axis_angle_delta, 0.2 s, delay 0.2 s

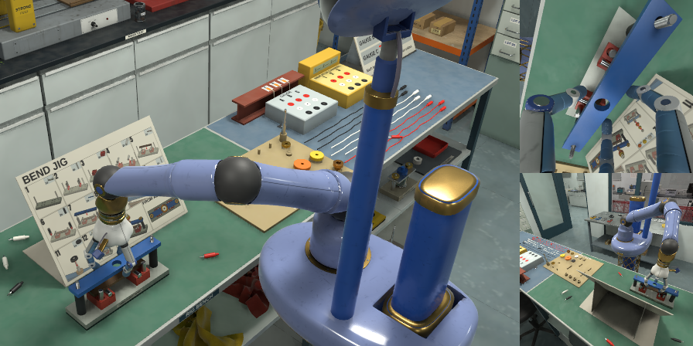R 450 370 103, 7 -1 -100, 100 1 7, 65, tips 0 -41 146, 35 21 148, -35 21 148. Base. Camera -542 1064 1218, 51 -63 -58, -75 -66 5

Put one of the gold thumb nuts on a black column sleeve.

position: 0.0 0.0 1.4; gripper: 6.5; thumb: 0.0 0.1 0.1; index: 0.0 -0.1 -0.1; middle: 0.0 -0.1 -0.1
base: 0.0 0.0 0.0
